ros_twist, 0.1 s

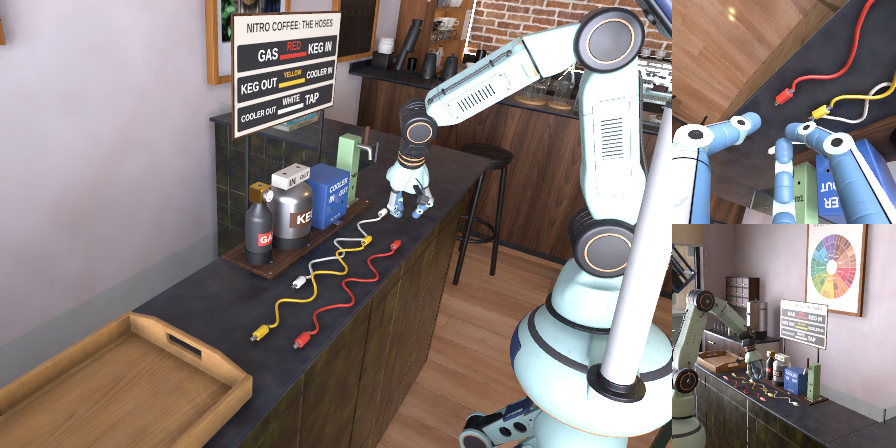R 397 -21 1047, 10 -31 -94, 97 23 3, 20, tips 0 -34 147, 9 5 147, -9 5 147. Base. Camera 100 996 1538, 37 -81 -46, -88 -46 9

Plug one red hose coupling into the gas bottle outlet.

twist: {linear: {x: 0.015, y: 0.019, z: -0.173}, angular: {x: -0.05, y: -0.11, z: -0.44}}
gripper: {position: 0.020}
thumb: {thumb_x: 0.000, thumb_y: 0.000, thumb_z: 0.000}
index: {index_x: 0.000, index_y: 0.000, index_z: 0.000}
middle: {middle_x: 0.000, middle_y: 0.000, middle_z: 0.000}
cmd_vel: {linear: {x: 0.000, y: 0.000}, angular: {z: 0.00}}
